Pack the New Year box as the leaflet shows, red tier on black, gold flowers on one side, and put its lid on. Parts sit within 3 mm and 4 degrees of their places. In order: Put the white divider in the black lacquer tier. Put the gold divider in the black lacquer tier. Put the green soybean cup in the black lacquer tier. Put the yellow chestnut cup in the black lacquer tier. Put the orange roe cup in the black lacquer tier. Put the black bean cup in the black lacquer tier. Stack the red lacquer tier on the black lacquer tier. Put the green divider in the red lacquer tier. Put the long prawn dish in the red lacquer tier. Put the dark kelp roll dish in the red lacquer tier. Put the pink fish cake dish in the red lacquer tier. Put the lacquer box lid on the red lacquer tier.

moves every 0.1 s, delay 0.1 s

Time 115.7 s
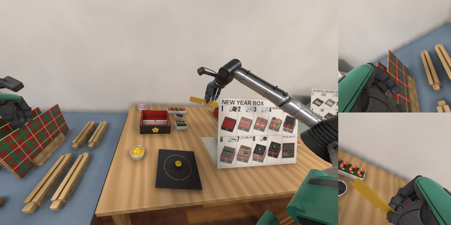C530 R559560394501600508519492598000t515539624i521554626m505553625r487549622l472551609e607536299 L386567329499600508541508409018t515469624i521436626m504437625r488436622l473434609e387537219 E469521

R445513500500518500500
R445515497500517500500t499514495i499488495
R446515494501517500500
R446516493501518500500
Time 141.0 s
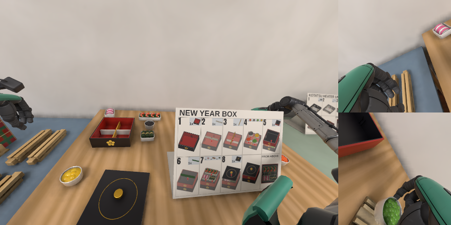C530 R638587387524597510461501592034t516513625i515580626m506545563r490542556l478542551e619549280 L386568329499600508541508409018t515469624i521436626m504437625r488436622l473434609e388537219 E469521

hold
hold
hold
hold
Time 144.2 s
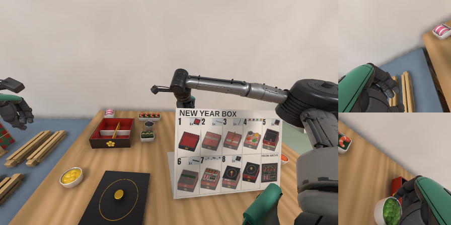C530 R522572366525596493527500596034t516513625i516580626m506545563r490542556l478542551e583519314 L386568329499600508541508409018t515469624i521436626m504437625r488436622l473434609e387537219 E469521

R442501489500509500500e442488517
R442501489500508500500e439491513
R442502489500508500500e439496509
R442501489500508501500e440497504
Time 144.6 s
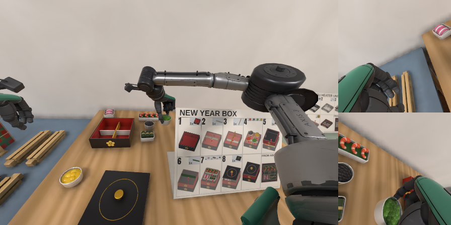C530 R499572362525596490538500592034t516513625i516580626m506545563r490542556l478542551e560514319 L386567329499600508541508409018t515469624i521436626m504437625r488436622l473434609e387537219 E469521

R442501489500508501500
R442501489500508501500
R443502489500508500500
R444501490500508500500
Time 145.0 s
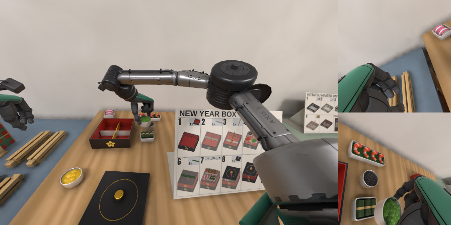C530 R478573358523596487548501588034t516513625i516580626m506545563r490542556l478542551e541516319 L386568329499600508541508409018t515469624i521436626m504437625r488436622l473434609e387537219 E469521

R446503491500508500500
R454507492501508500500
R464513493501507501500
R479517496501506501500
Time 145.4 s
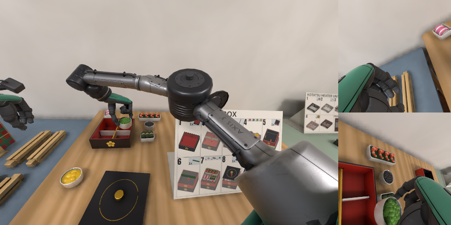C530 R457576354522596484558501581034t516513625i516580626m506545563r490542556l478542551e511524310 L386568329499600508541508409018t515469624i521436626m504437625r488436622l473434609e387537219 E469521

R491518499501504501500
R499512501
R500505501
hold
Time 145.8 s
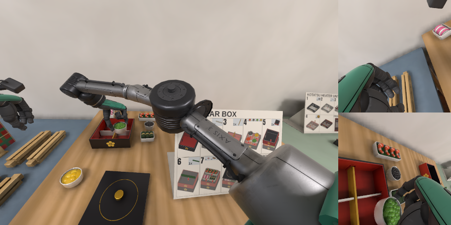C530 R454582354520597484561500579034t516513625i516580626m506545563r490542556l478542551e507528307 L386568329499600508541508409018t515469624i521436626m504437625r488436622l473434609e387537219 E469521

hold
hold
R501507501500500499500e499509501
R502515502501501498500e498515500
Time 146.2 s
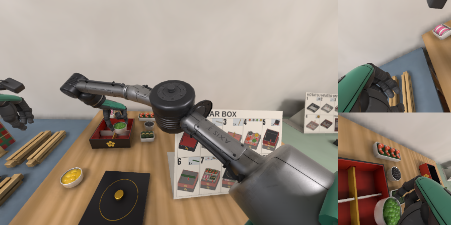C530 R454582354521597484561500579034t516513625i516580626m506545563r490542556l478542551e507529307 L386568329499600508541508409018t515469624i521436626m504437625r488436622l473434609e387537219 E469521

R502525501e498524502
R501526501
R501526500
R500520500
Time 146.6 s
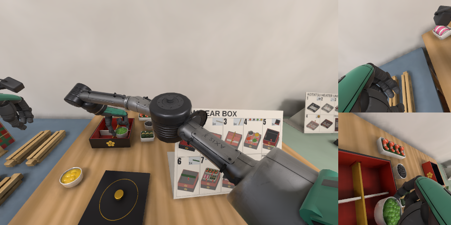C530 R455592354522596484562499579034t516513625i516580626m506545563r490542556l478542551e507537308 L386567329499600508541508409018t515469624i521436626m504437625r488436622l473434609e387537219 E469521

R500515499
R500511499
R500506500
hold
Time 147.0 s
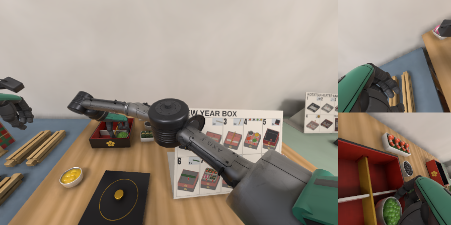C530 R455597354522596485562499579034t515514625i516580626m506545563r490542556l478542551e506539307 L386567329499600508541508409018t515469624i521436626m504437625r488436622l473434609e387537219 E469521

hold
hold
Lt500501500i501498500m500501500
Lt500510502i500488502m501508494r500505497l500501499
Lt499525503i497473502m502519476r501518484l503513494
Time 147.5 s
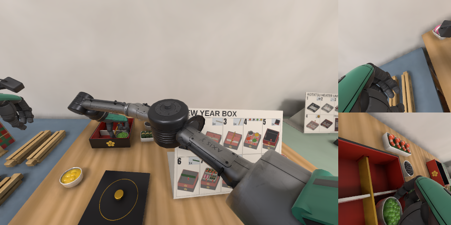C530 R455597354522596485562499579034t515514625i516580626m506545563r490542556l478542551e506539307 L386567329499600508541508409019t515470624i521435626m504437625r488436622l473434609e387537219 E469521

Lt500533501i495466499m502517461r502526463l506524479
Lt500532497i495472496m502510463r502517453l506525462
Lm501501475l502512462
Ll500501476
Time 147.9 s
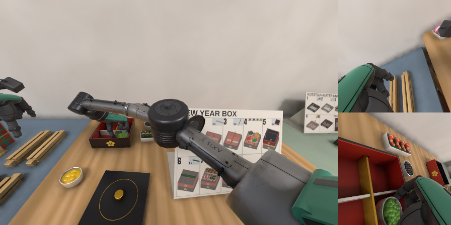C530 R455597354522596485562499579034t515514625i516580626m506545563r490542556l478542551e506539307 L386567329499600508541508409064t515506625i516398625m506457583r490462577l479462578e387537219 E469521

Lm500500495
Lm500500498r500500498l501500496
Lr500499497l501501497
Lr500500498l500500498
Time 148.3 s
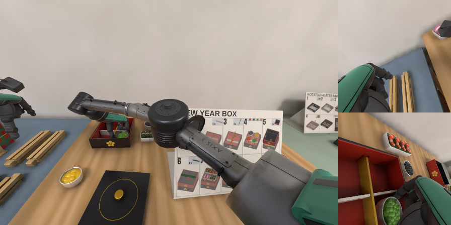C530 R455597354522596485562499579034t515514625i516580626m506545563r490542556l478542551e506539307 L386567329499600508541508409071t515512623i515396624m506456574r490461567l479461561e387537219 E469521

Rt501508499i500492499 Lr500499499l500500499
Rt500502500i500498500 Lr500499499l500500499
Rt500499500i500501500
Rt500499500i500501500
Rt500498500i500502500
Rt500497500i500502500
Rt500497500i500503500
